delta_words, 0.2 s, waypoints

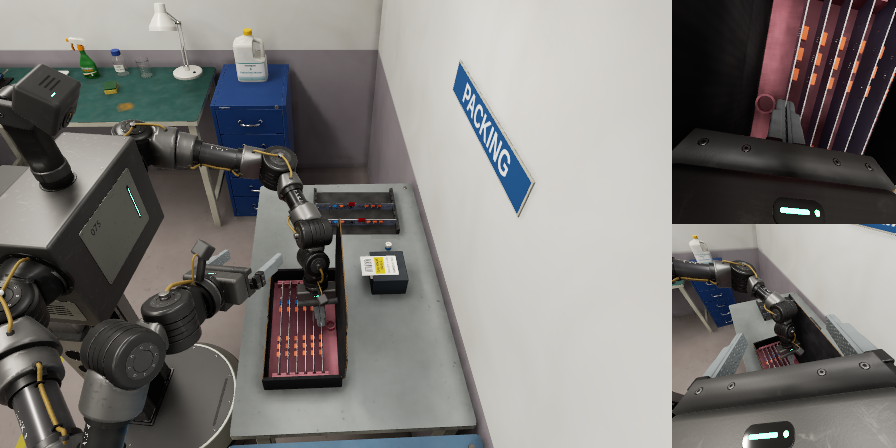R -152 606 499, 38 34 86, 92 -27 -29, 110. L -23 1048 633, 11 94 -34, -99 10 -5, 0. Base. Camera 1086, 1 71 70, 100 -2 0

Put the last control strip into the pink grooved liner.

R away 1 L down 3 tipaway 0 B500500499
